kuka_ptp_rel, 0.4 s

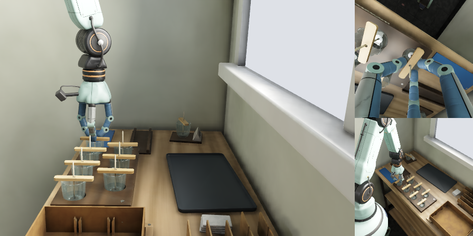R joints -23 25 131 -9 17 -59, 312 141 73, -1 0 -100, 0 100 0, 21, tips 0 -25 147, 14 9 147, -13 8 148. Torso joints 282. Base. Camera 475 -847 390, 6 96 -26, 100 -5 4

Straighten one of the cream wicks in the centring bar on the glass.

PTP_REL {A1 -0.08, A2 -0.47, A3 -0.02, A4 0.21, A5 0.48, A6 -0.15}
GRIP(18.7)
SET_thumb({thumb_x 0.0, thumb_y 6.0, thumb_z -1.0})
SET_index({index_x -0.3, index_y -1.0, index_z -0.9})
SET_middle({middle_x -0.7, middle_y -0.2, middle_z -1.0})
